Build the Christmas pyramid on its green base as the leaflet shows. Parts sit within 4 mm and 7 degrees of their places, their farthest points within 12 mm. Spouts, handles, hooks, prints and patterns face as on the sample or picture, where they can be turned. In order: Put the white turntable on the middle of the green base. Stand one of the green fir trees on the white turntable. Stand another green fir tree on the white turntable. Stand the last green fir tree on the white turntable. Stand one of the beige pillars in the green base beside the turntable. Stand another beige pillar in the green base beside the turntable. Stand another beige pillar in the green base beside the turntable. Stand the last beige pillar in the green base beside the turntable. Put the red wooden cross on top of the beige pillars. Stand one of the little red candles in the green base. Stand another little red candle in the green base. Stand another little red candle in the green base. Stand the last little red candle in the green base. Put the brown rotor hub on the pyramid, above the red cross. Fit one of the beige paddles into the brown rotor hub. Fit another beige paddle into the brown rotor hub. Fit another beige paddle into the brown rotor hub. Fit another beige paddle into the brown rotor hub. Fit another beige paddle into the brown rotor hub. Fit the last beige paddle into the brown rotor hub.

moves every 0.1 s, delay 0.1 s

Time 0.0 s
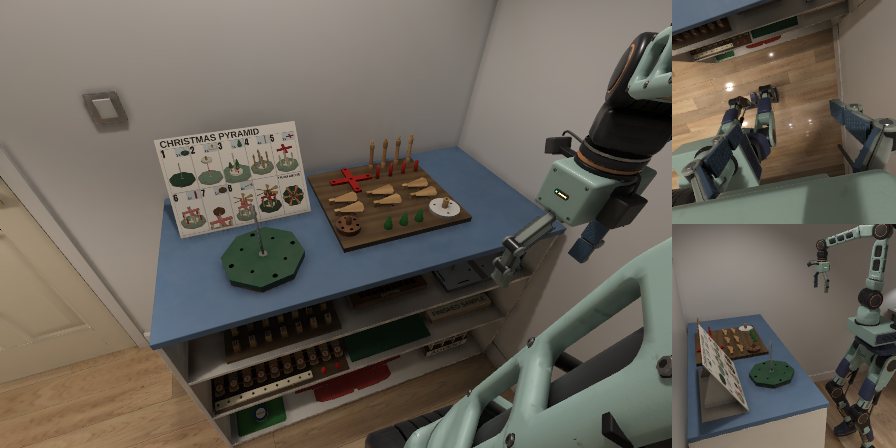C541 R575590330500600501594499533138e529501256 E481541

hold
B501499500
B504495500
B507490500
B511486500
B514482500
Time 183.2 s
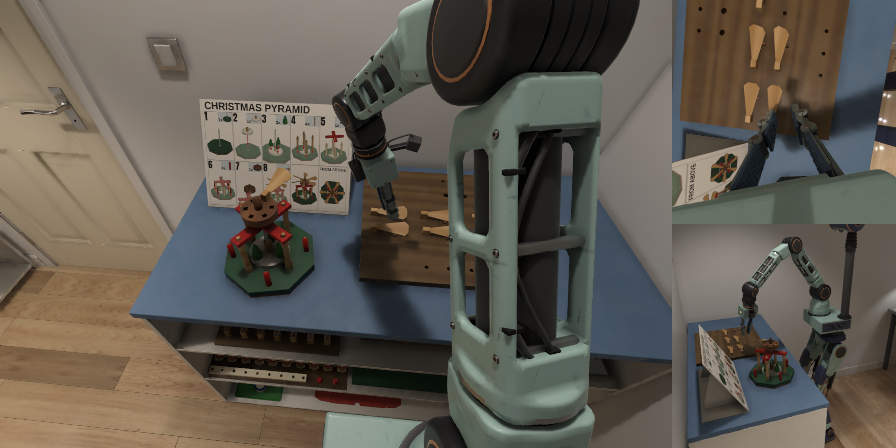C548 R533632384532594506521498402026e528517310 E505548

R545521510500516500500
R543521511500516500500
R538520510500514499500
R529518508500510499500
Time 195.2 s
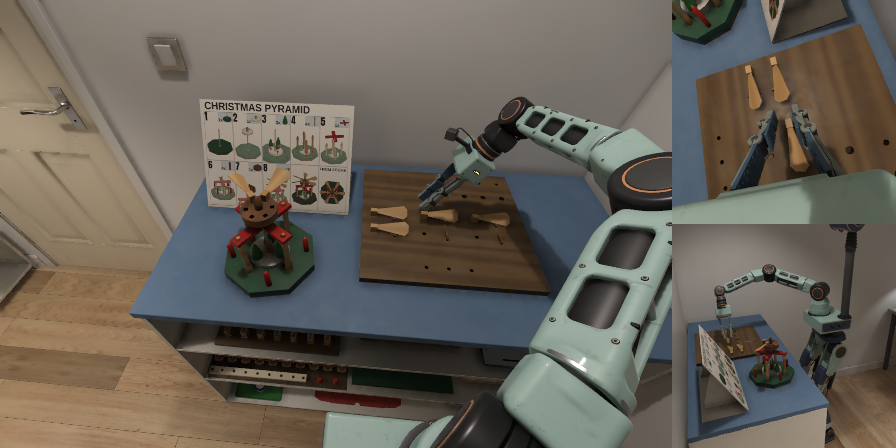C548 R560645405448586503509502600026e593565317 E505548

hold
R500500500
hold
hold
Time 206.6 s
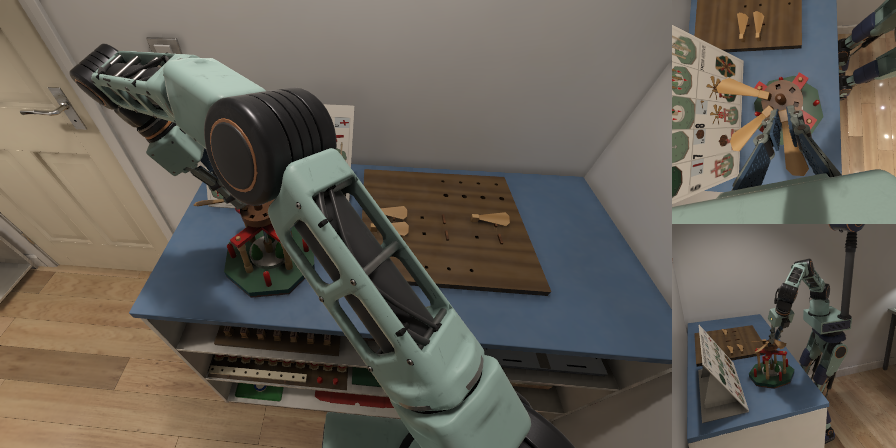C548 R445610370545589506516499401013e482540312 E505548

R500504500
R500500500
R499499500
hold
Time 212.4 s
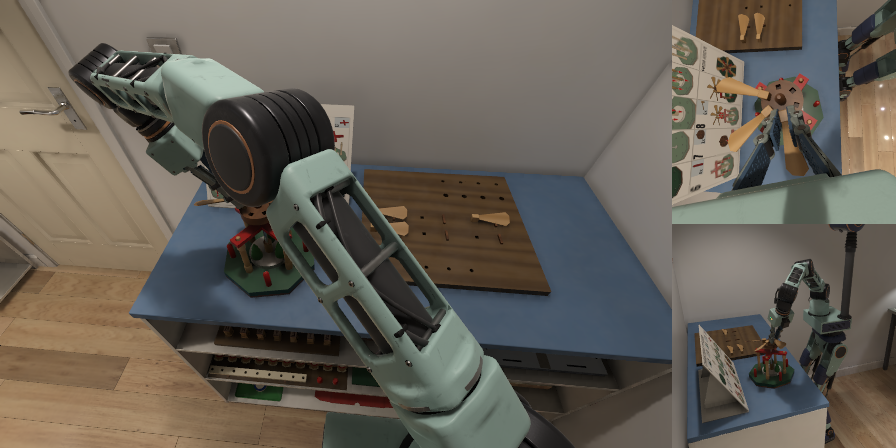C548 R446609370546589506516499401013e482540311 E505548

R498501500
R498502499
R498504499
R497505499
R497505499
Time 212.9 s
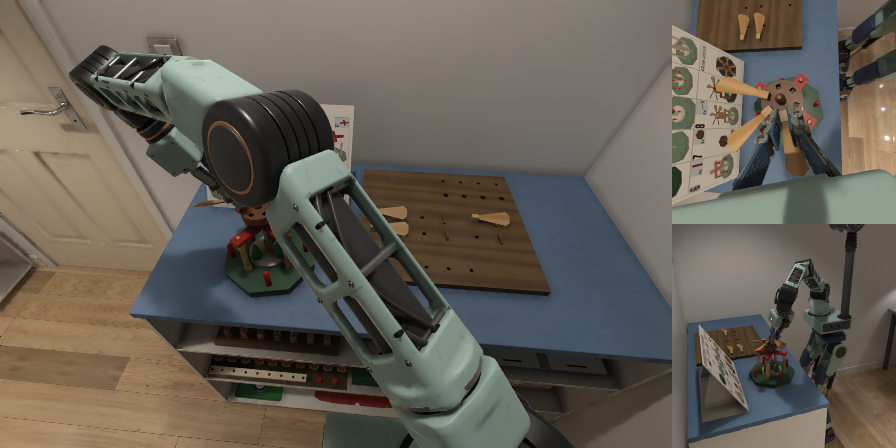C548 R446610370546589506516499401013e482541311 E505548

R497504499
R499500500500500500500
R499499500500500501500
hold
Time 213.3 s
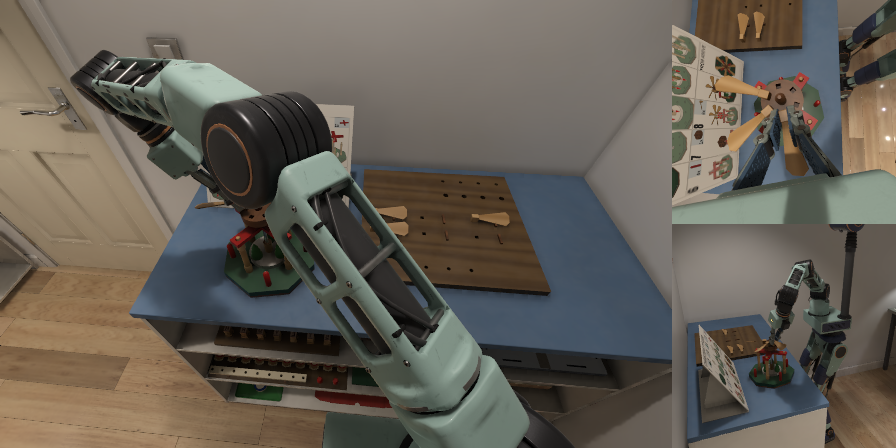C548 R446611370546588506516499401013e482541311 E505548

hold
hold
hold
R498497499500499501500
R498495499
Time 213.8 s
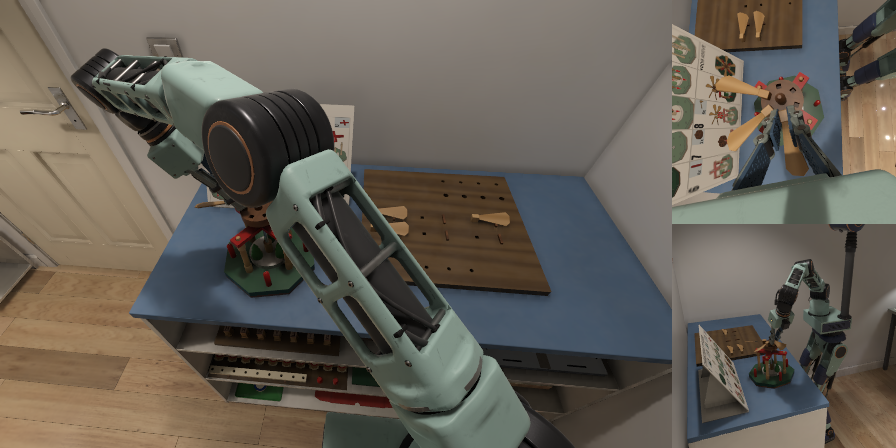C548 R446610370546589506516499401013e482540311 E505548

R500495499
R502497499500500501500
hold
hold
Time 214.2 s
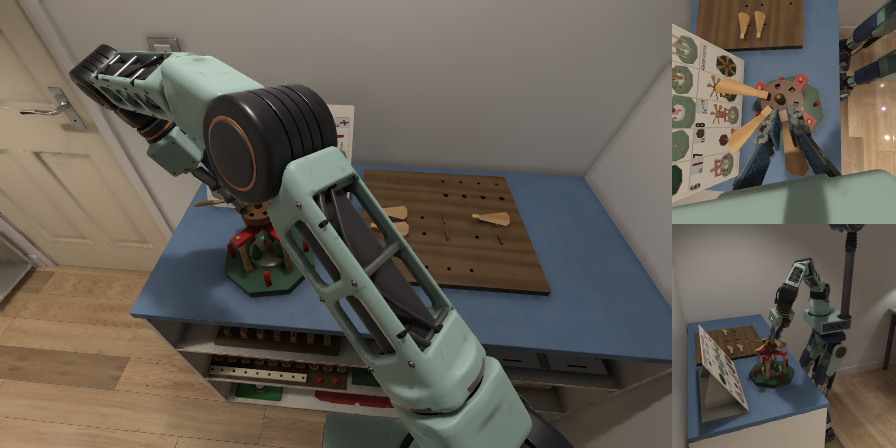C548 R446609370544589507517499401013e483538310 E505548

hold
hold
R501501500
R501502500
R502504500
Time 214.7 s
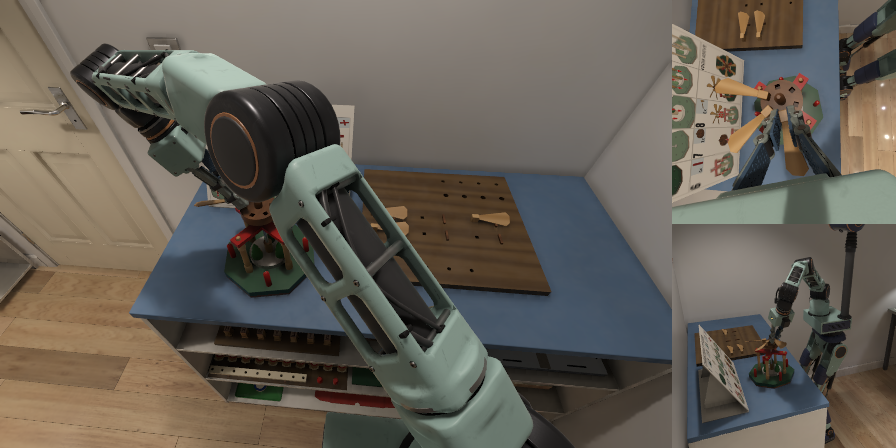C548 R446609370544589507517499401013e484538311 E505548

R502505500
R502504500
R502504500
R501500500
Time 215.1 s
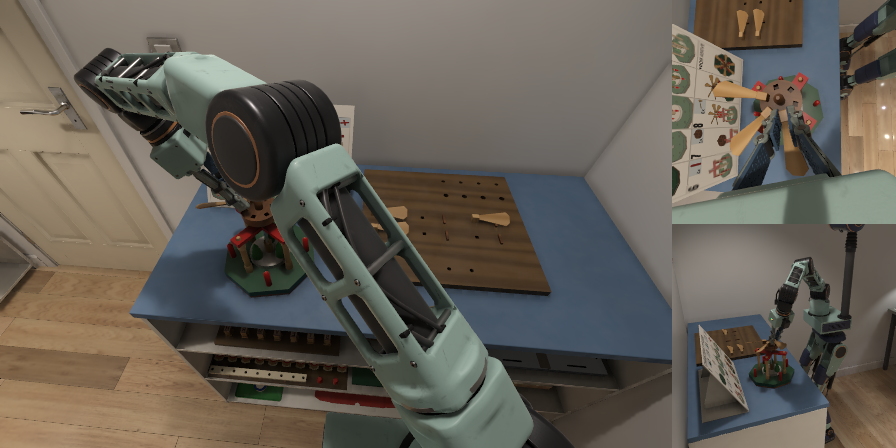C548 R446611369544589507517499401013e484538311 E505548

hold
hold
hold
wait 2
R501497501
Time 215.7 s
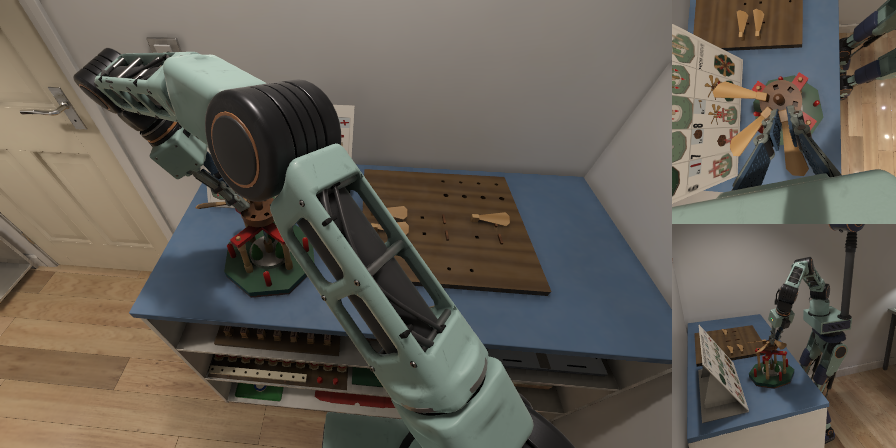C548 R446611369544589507517499401013e484538311 E505548

R501494501
R498494501500500499500
R496497501
R496500501
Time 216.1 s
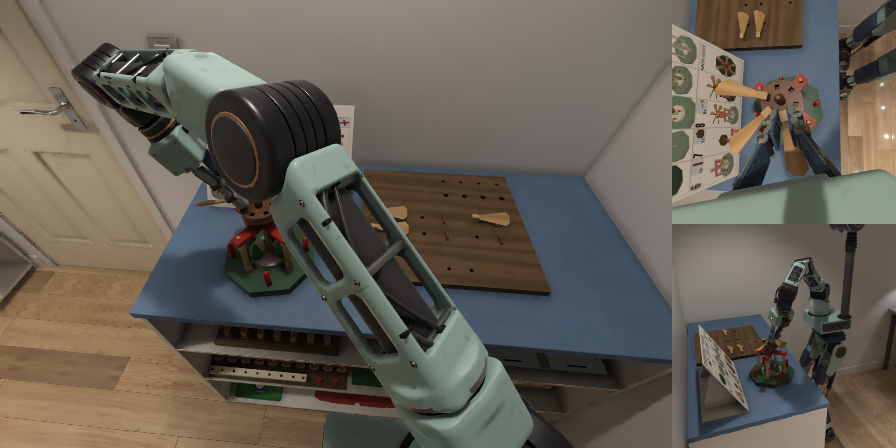C548 R446609370545589506517499401013e482540311 E505548

hold
hold
hold
R497501499
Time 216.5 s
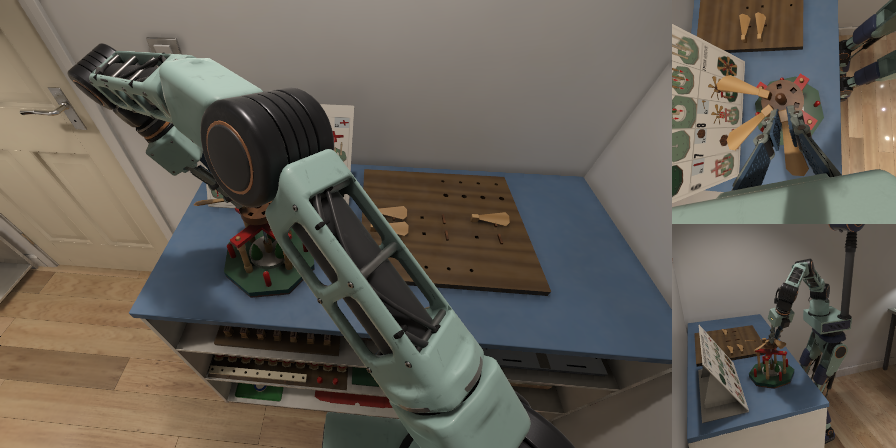C548 R446609370546589507517499401013e482540311 E505548

R497503499
R496505499
R495506499
R495505499
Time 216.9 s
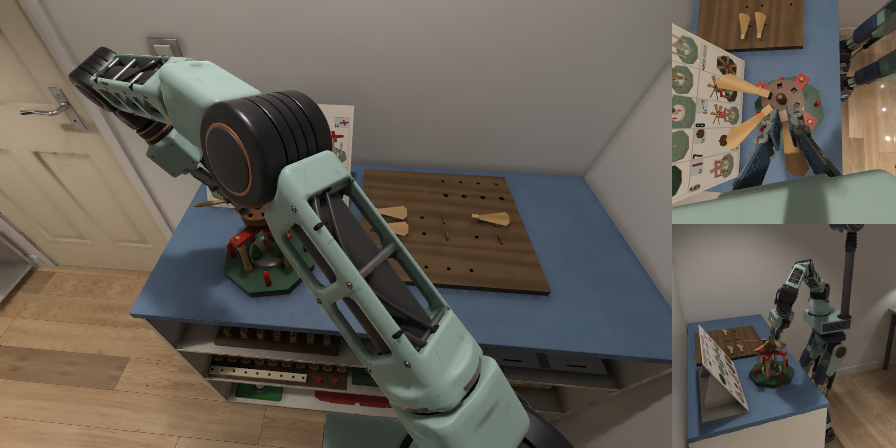C548 R445610370546589507516499401013e481541311 E505548

R496504498
R499500500500500500500
R498499500499500501500
hold
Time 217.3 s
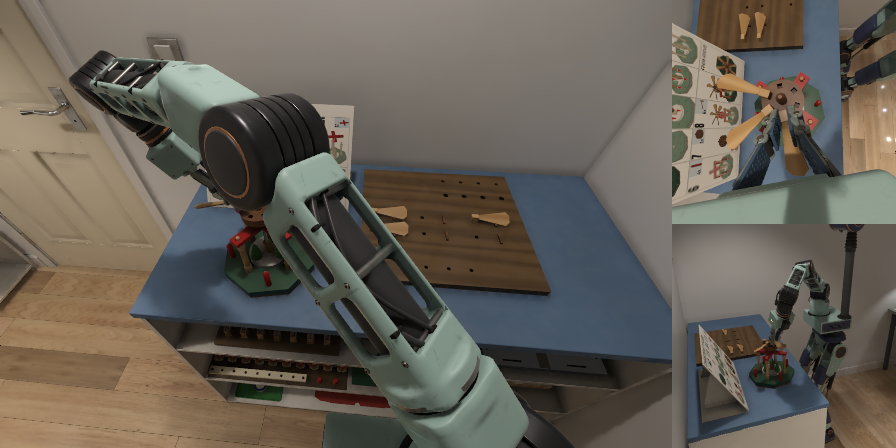C548 R445611370546588506516498401013e481542311 E505548

hold
hold
hold
R496498498500500502500
R496496498
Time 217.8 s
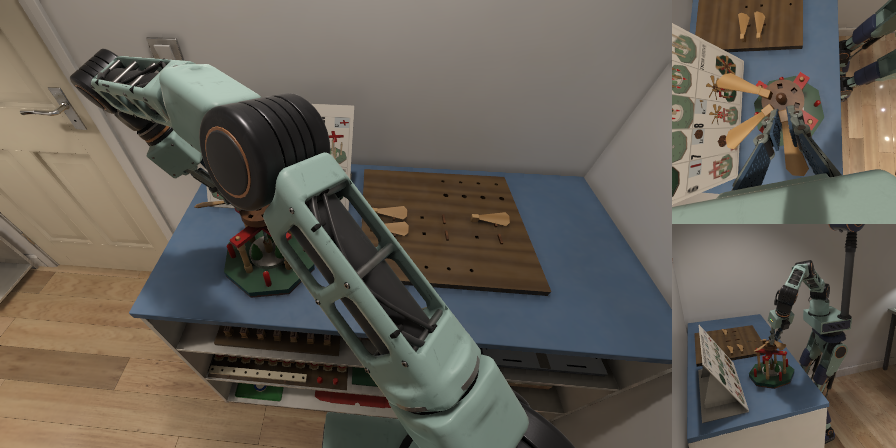C548 R445610370546589506516498401013e481541311 E505548

R497494499
R498495499
R498497499
hold
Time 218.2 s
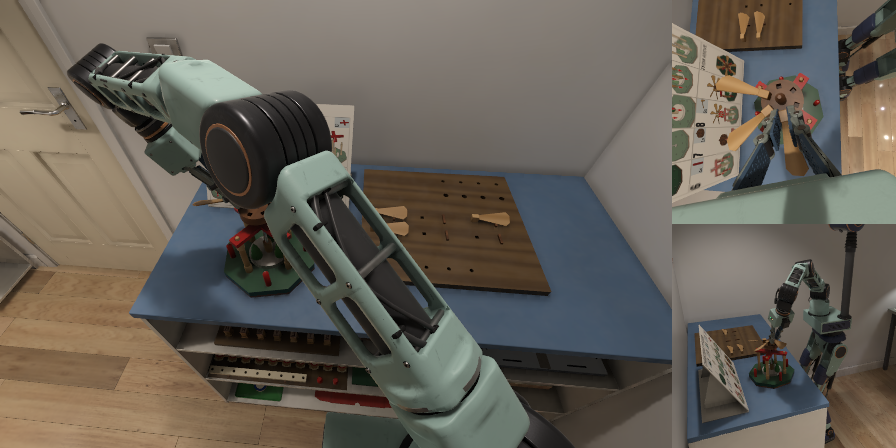C548 R445609370545589506516498401013e481541311 E505548

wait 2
R497498499
hold
R497498499500501501500
R498497499500502501500
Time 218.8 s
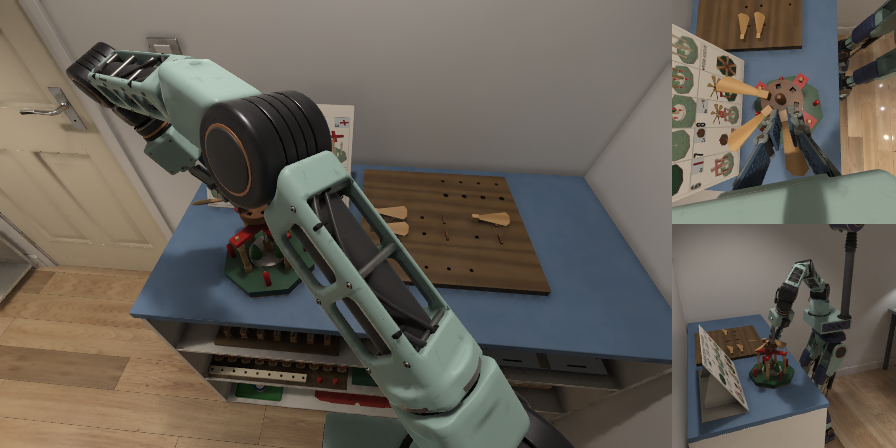C548 R445609370545589506516498401013e481541311 E505548

R498497499
R498498499500501501500
R497500499500501501500
R497502499500501501500
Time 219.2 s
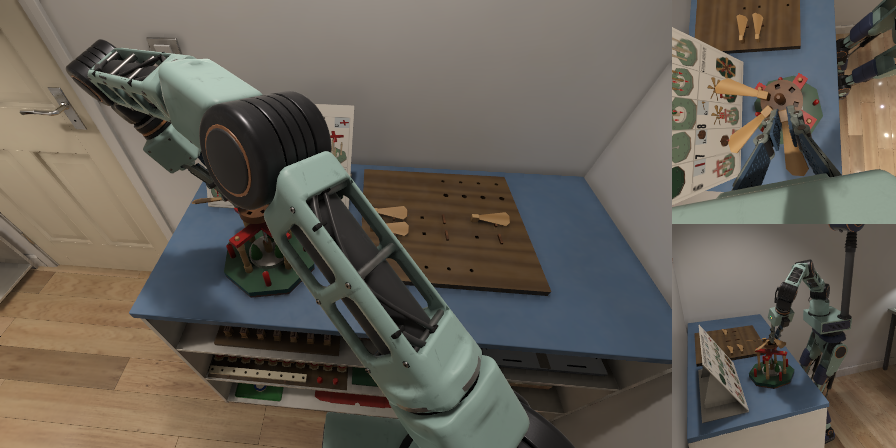C548 R445608370545589505514499401013e481541311 E505548

R497504499
R497505499
R499500500500500500500
R498498499
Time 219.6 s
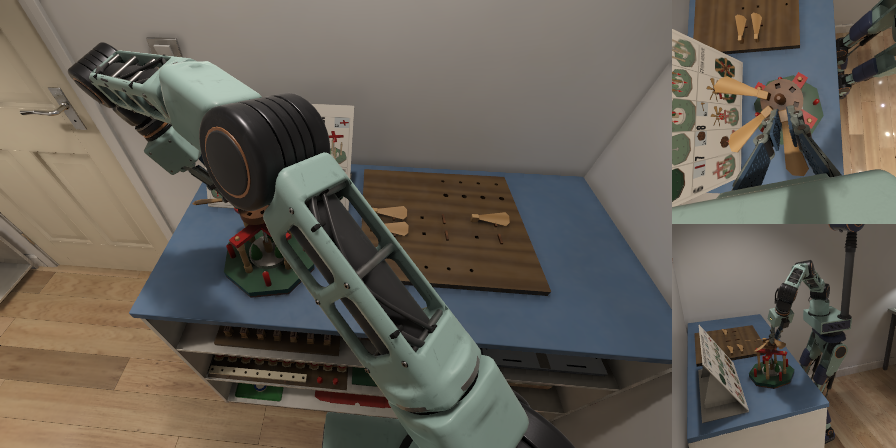C548 R445609370546589505513499401013e481542311 E505548

hold
hold
R498499499
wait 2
R497498498500500502500
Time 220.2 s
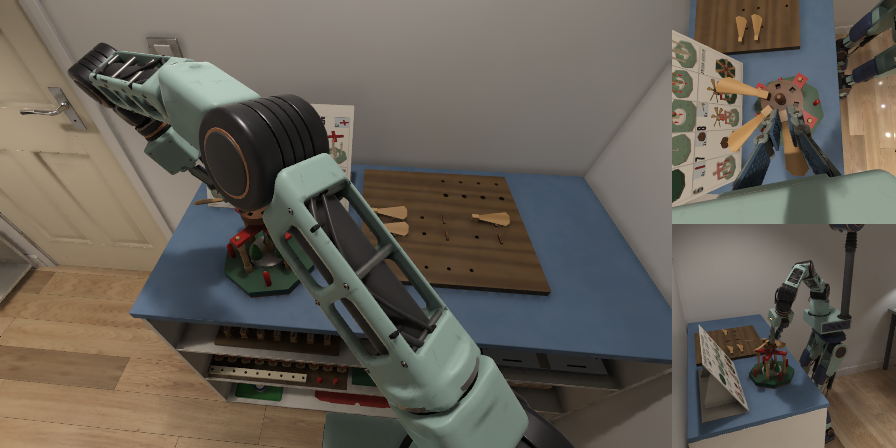C548 R445609370546589505513499401013e481542311 E505548

R498496498
R498496498499500502500
hold
hold
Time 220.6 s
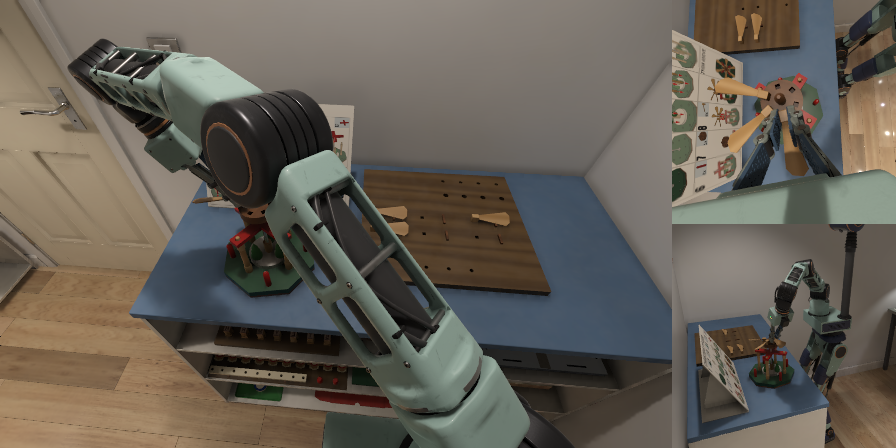C548 R445608370545589505513499401013e482541311 E505548

hold
R498500498
R498502498
R497503498
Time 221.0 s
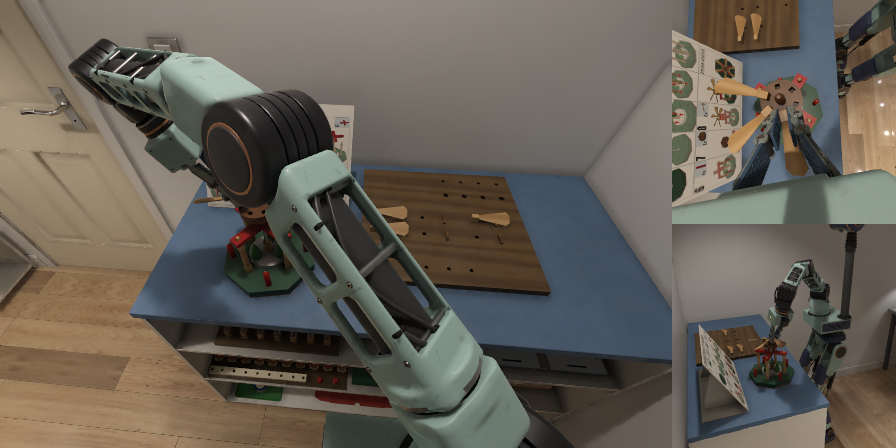C548 R446608370545589505513499401013e482541311 E505548

R497505499
R497506499
R497505499
hold
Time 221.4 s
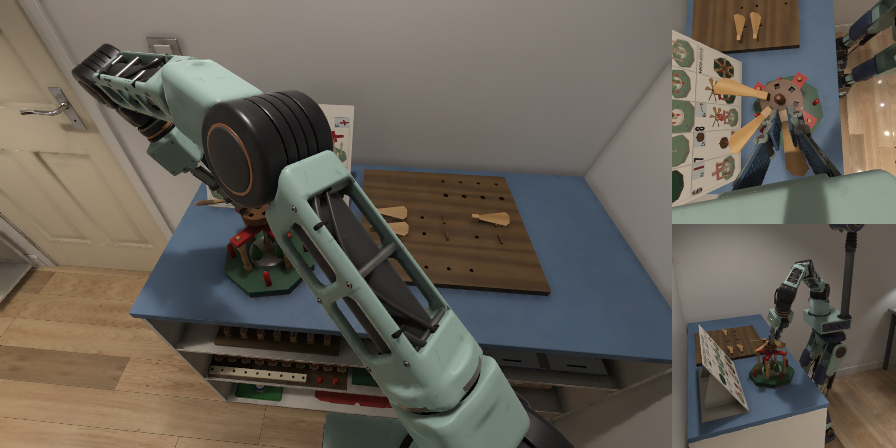C548 R446610370545589505513499401013e482541311 E505548

hold
R496504498
R496508499
R497511499
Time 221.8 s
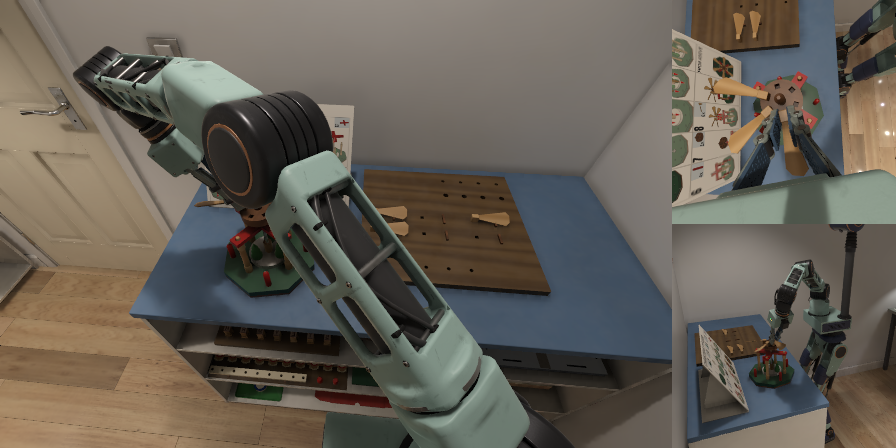C548 R445611370545589505512499401013e481541311 E505548

R496514499
R496517499499499501500
R496519499
R496519499
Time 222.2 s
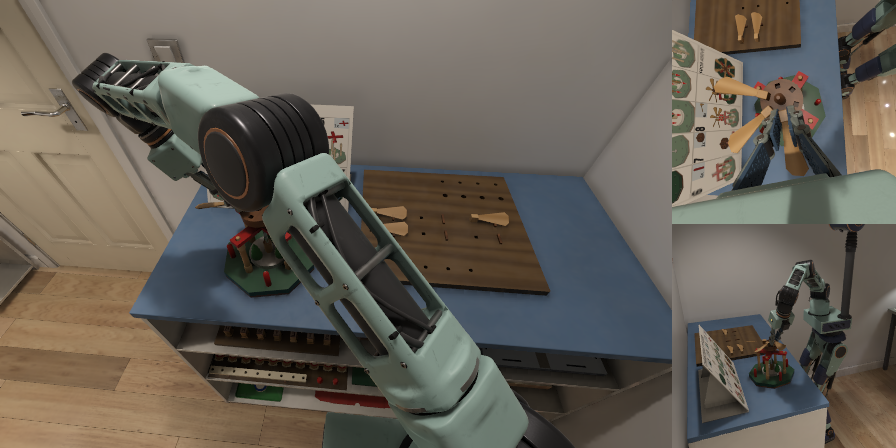C548 R445612371546588507513501401013e480542312 E505548

hold
hold
R496522499
R496524499
R496527499
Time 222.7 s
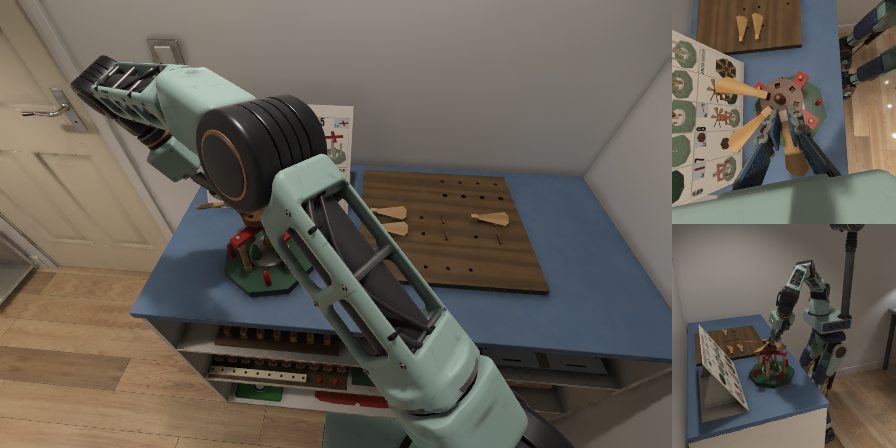C548 R445612371547588508513502401013e479542312 E505548

R496530499
hold
hold
R497526500
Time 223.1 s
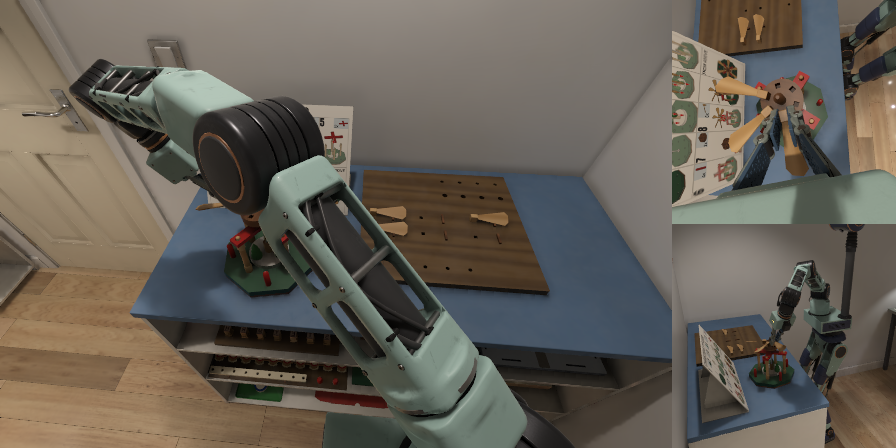C548 R444612371548588509513504401013e479542312 E505548

R497521500
R497514500
R497507499
R497503499
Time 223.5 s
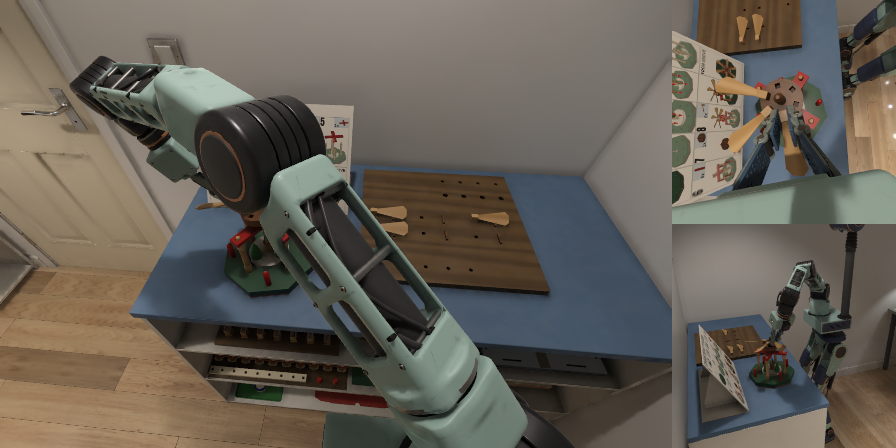C548 R445611370547588507513501401013e480542311 E505548

R497501499
R496501499
R496501499
hold
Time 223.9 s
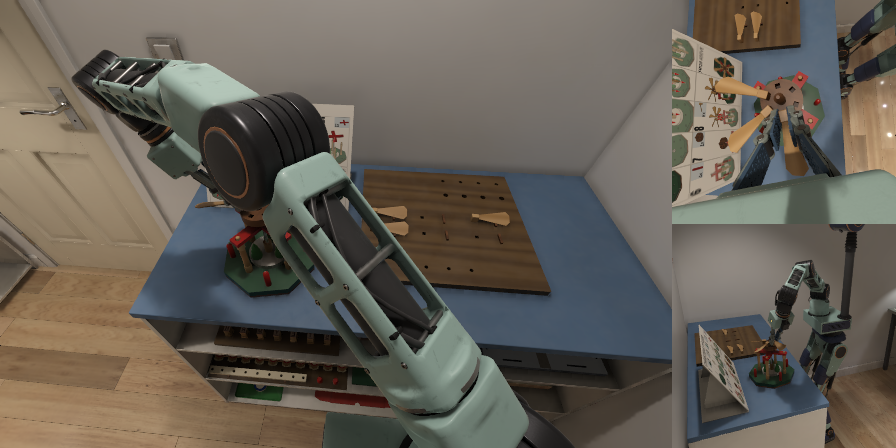C548 R445611370546589505513499401013e481541311 E505548

hold
R499500500500500500500
hold
R499500500
hold
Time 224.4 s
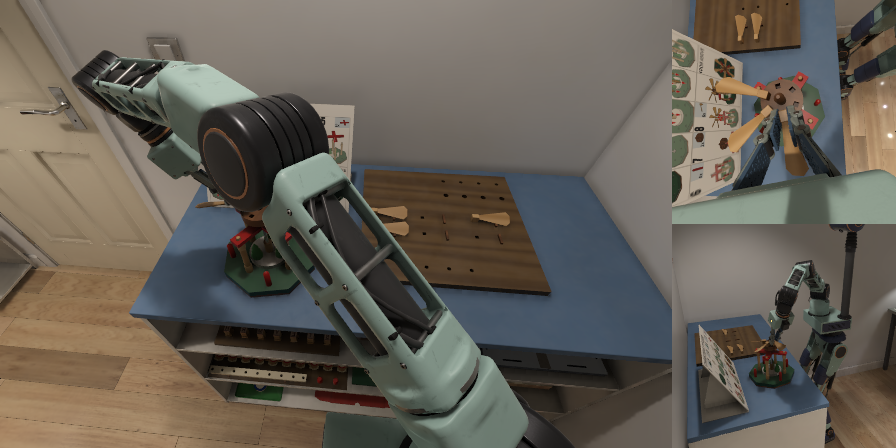C548 R446611370546588506513500401013e481542311 E505548

R500500500500500500500
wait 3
R500500500500500500510
R500500500500500500505
hold
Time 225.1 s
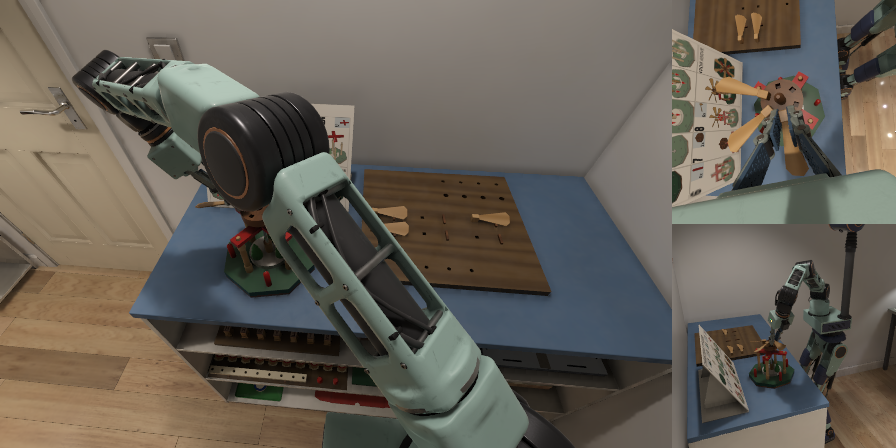C548 R446611370546588506513500401015e481541311 E505548

hold
hold
hold
R498497499499500501500
R497492499499500502500
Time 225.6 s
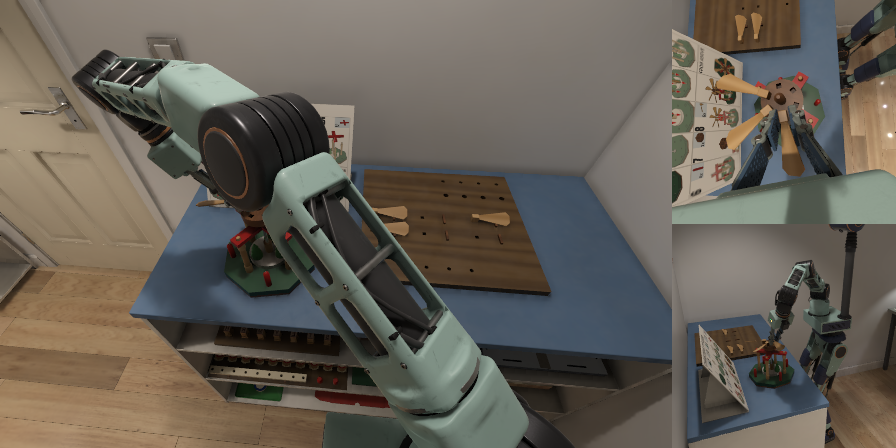C548 R446611370546589505513499401018e481541311 E505548

R498487500
R501484500
R504489501
R506495502
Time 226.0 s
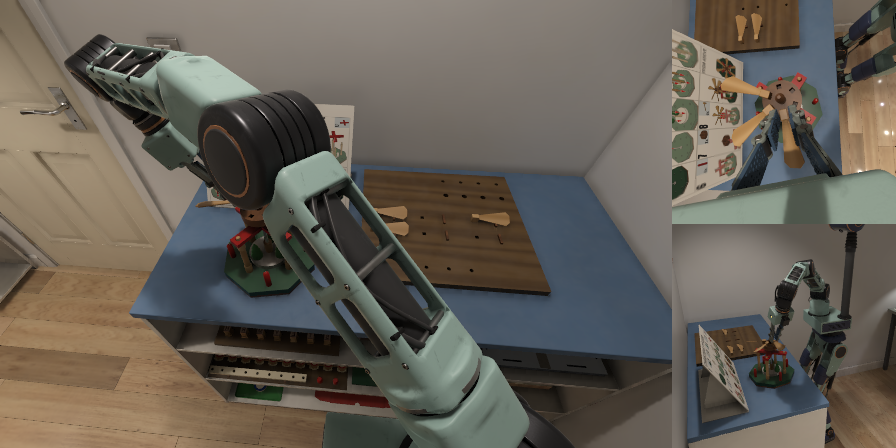C548 R445605370544589505513499401018e482540310 E505548

hold
hold
R500501500500500500482
hold
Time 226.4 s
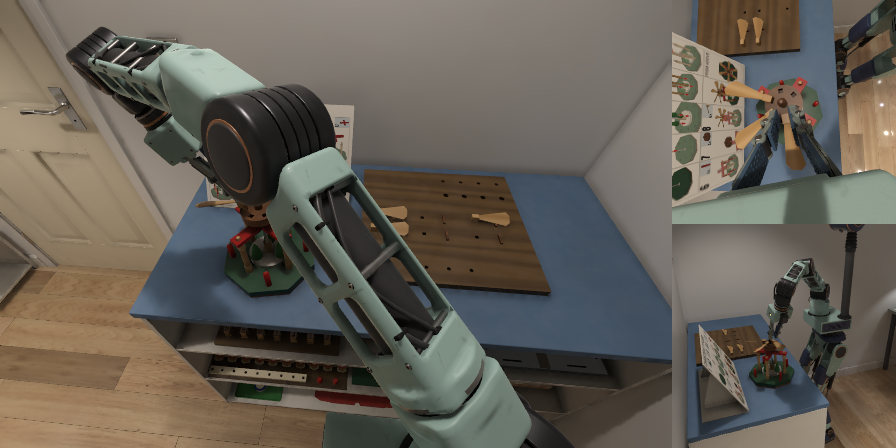C548 R447605370545589505513499401018e482539310 E505548

R501500500
hold
hold
hold
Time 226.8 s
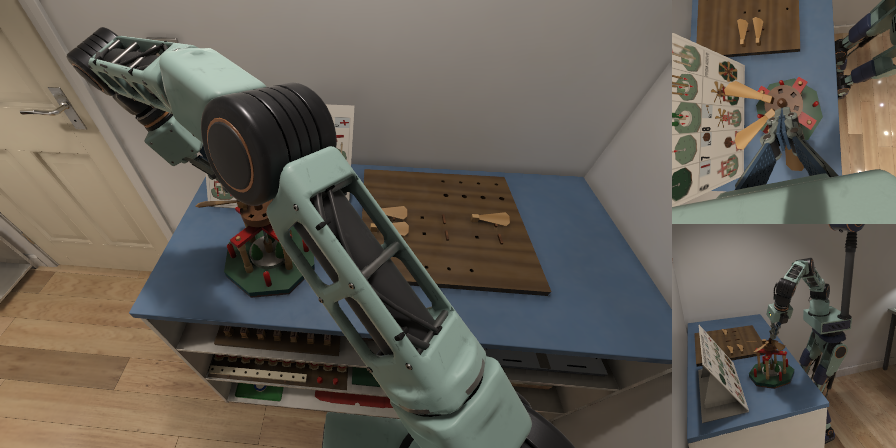C548 R447605370545589505513499401000e483539310 E505548

R500504500
R500507500
R500509500
R500510500
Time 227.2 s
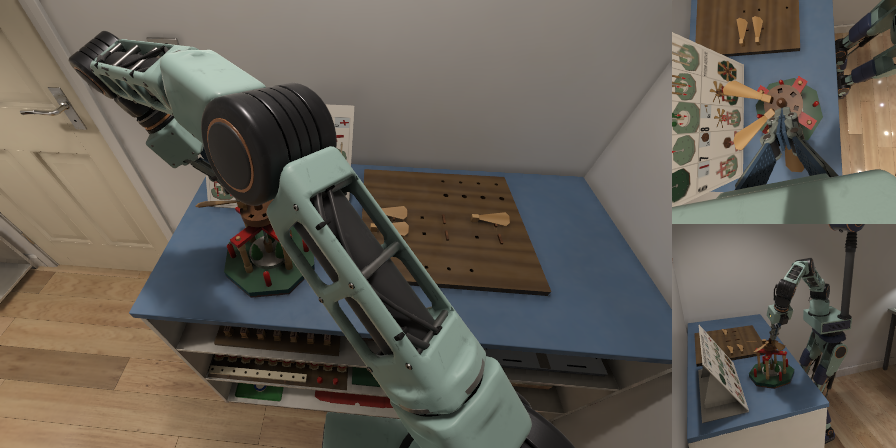C548 R447607370545589505513499401000e483539310 E505548

R500512500
R500513500
R500513500
R500513500
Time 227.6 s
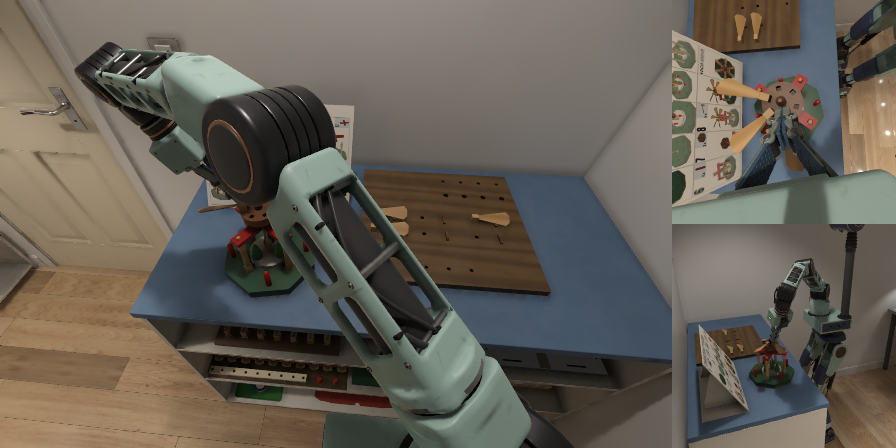C548 R446609370544589505513500401000e482540311 E505548

R500514501
hold
hold
R500508501
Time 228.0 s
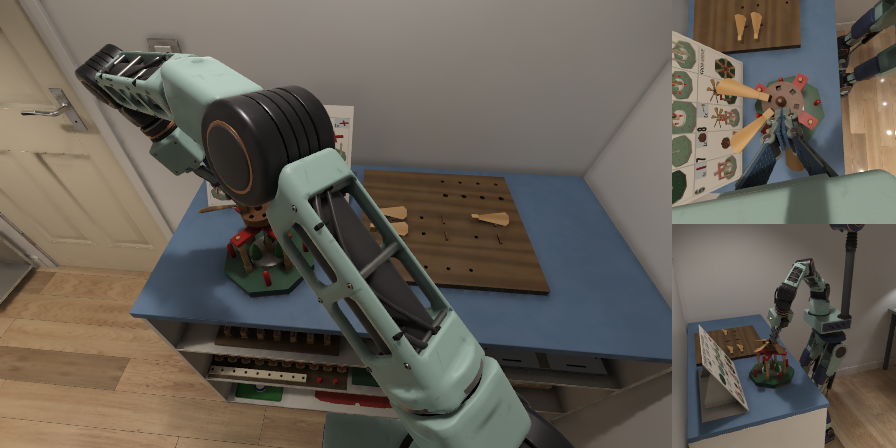C548 R446609371544589506513500401000e482540311 E505548

R500504501
R500499501
R500495500
R500495500
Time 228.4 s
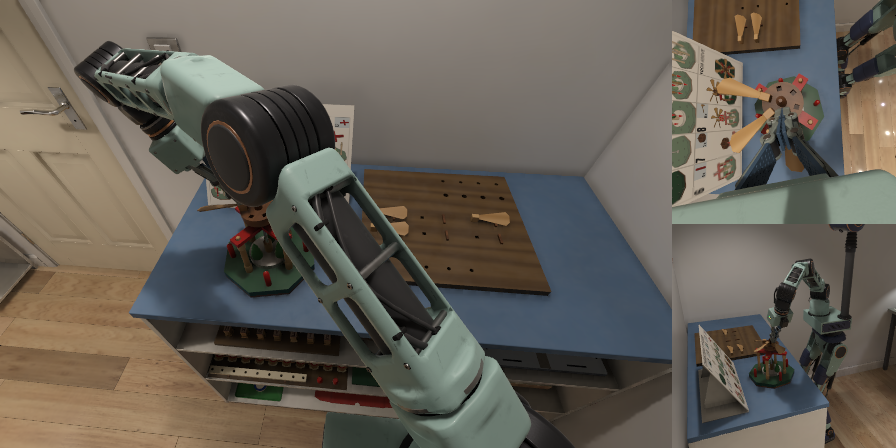C548 R447608370545589505513499401000e482540310 E505548

hold
R500499500
hold
R500499500
R501495500500499500500
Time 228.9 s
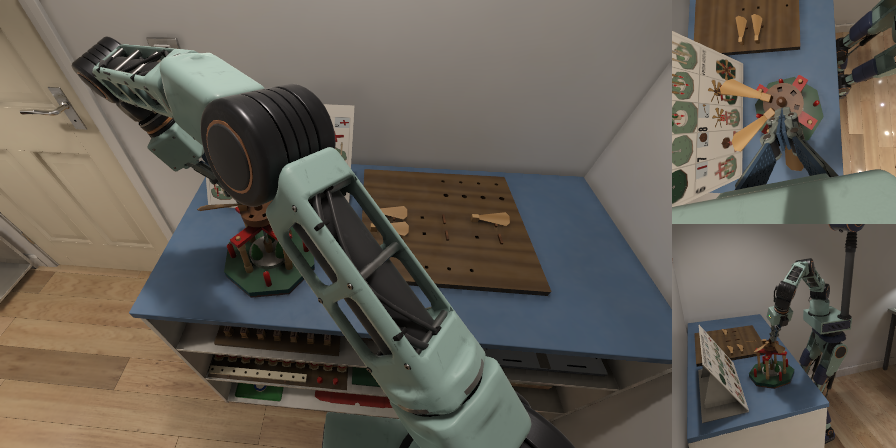C548 R447607370545589505513499401000e482539310 E505548

R502490501500498500500
R506487503500494500500
R510488505500490500526
R513491506500487501500
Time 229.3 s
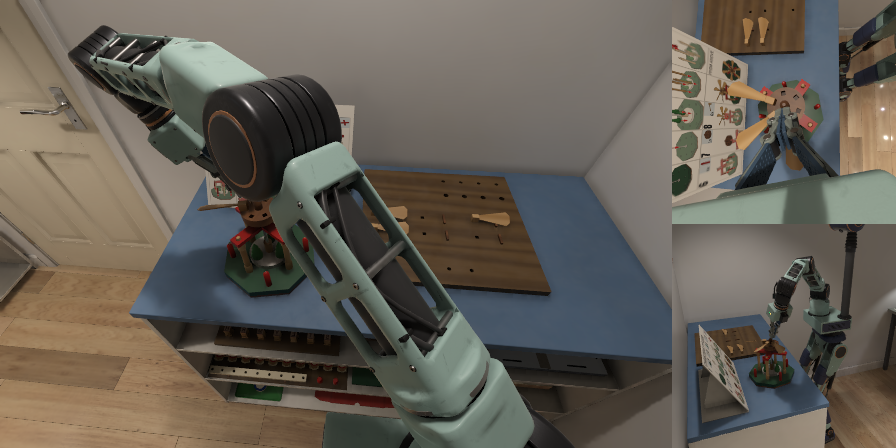C548 R448603371544589508519499402000e484537309 E505548

R515493507500484501500
R517494508501483501500
R518495508501482501500
R518495508500482500500
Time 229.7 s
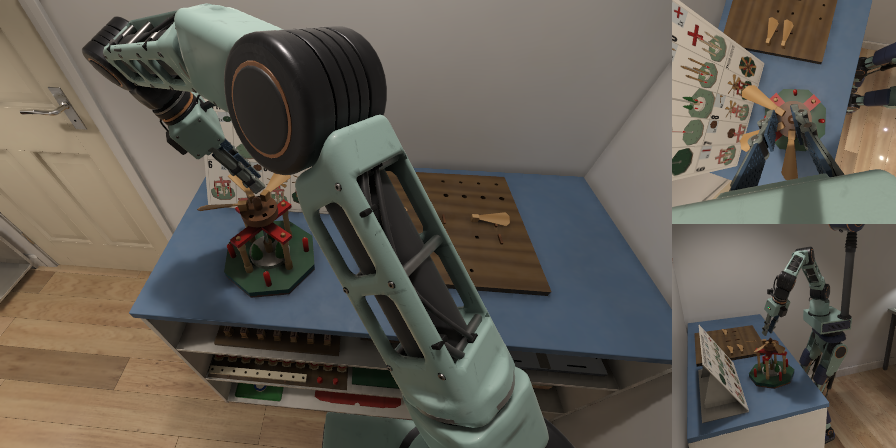C548 R456600375539590521545501411026e495524304 E505548

R517495508500483500500
R516495509500483501500e525482491
R517495508501482501500e526483491
R518495508501482501500e524483488
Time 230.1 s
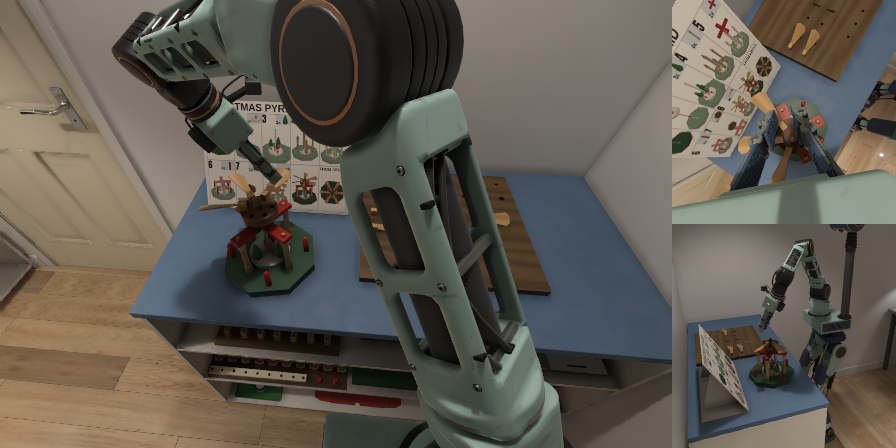C548 R464598379532590531568501426026e505516300 E505548

R517495508500483501500
R516495508500483501500
R516496508500483501500
R517496508501482500500
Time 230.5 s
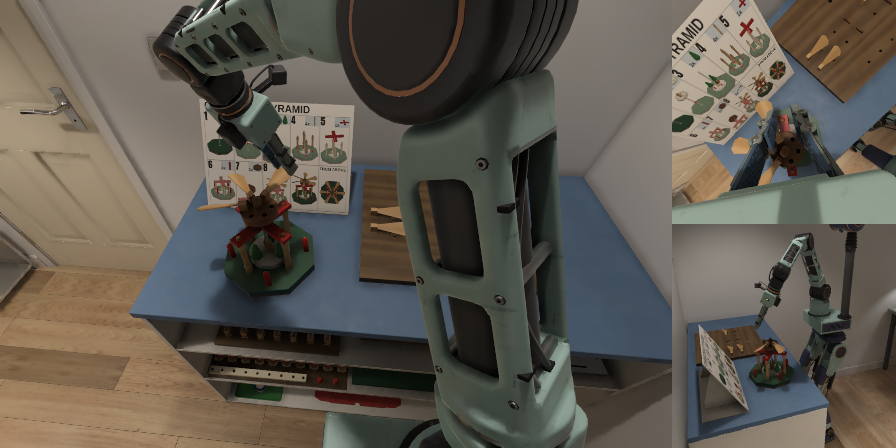C548 R471596382522590539585502447026e514509294 E505548

R517498508501482500500
R517499508500483501500
R517500508500483501500
R517502508501483501500
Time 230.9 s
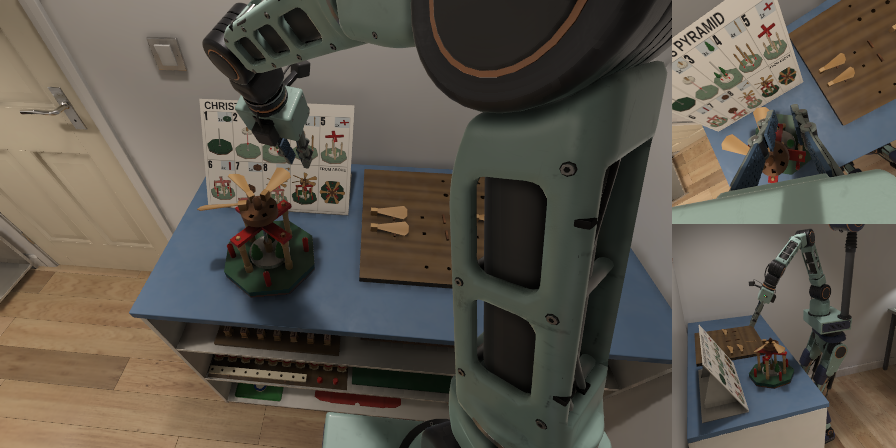C548 R479595386510589544596503472026e522506289 E505548

R516504507501483501500
R516505508500482501500
R517507508500482501500
R517509508500482500500
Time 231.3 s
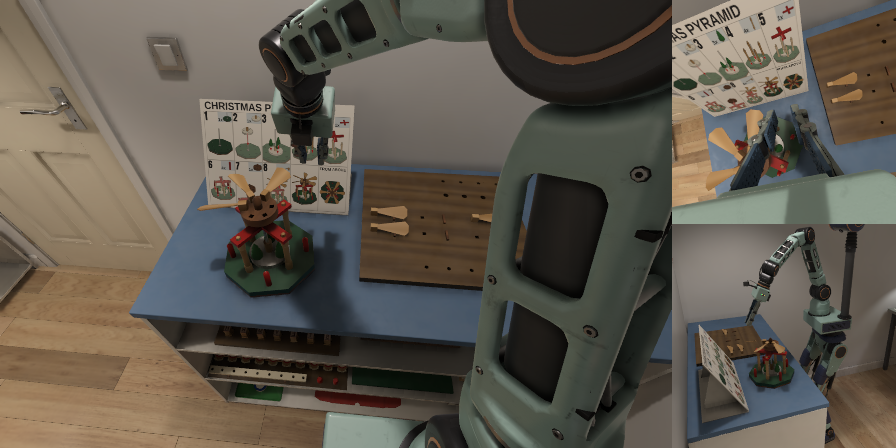C548 R486598389497589546600504498026e529504287 E505548

R516509508501482500500
R516511508501482501500
R517513507501482501500
R517514507500483501500
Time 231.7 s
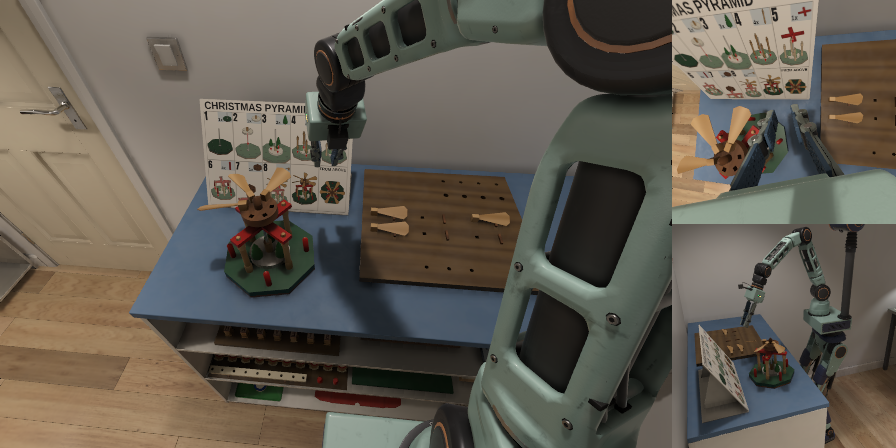C548 R493602393484588544597505525026e537505289 E505548

R517515508501482500500
R517517508501482500500
R516519507501482501500
R516520507501482501500
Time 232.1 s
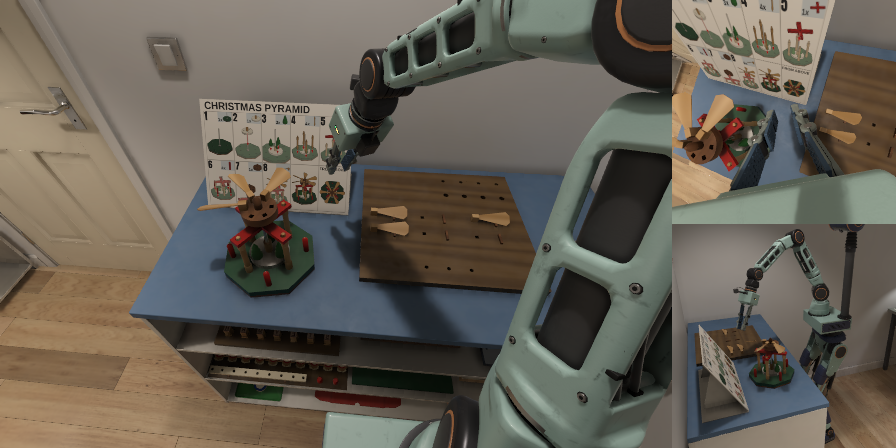C548 R500610396473588539587505550026e549510296 E505548

R516521507501482501500
R516522507501482501500
R516522508501482501500
R516522507500482500500
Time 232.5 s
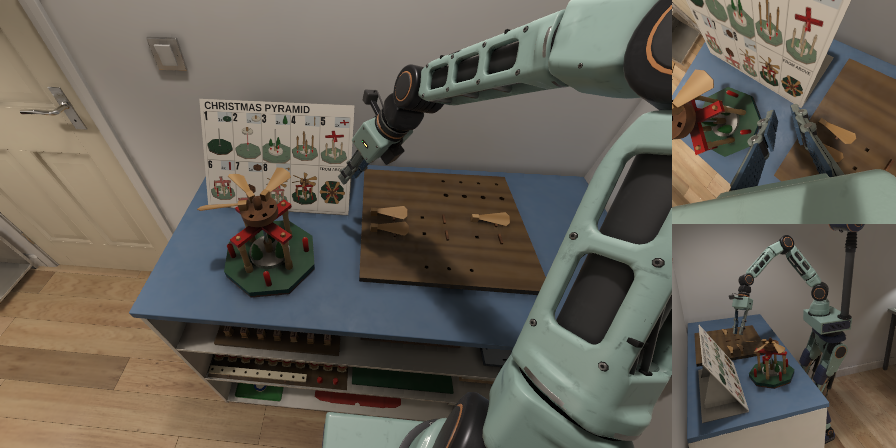C548 R508619399462587531570505571026e565520305 E505548

R516523507501482500500
R516523507501483501500
R516522507501482501500e526537518
R516522507501482500500e521537517
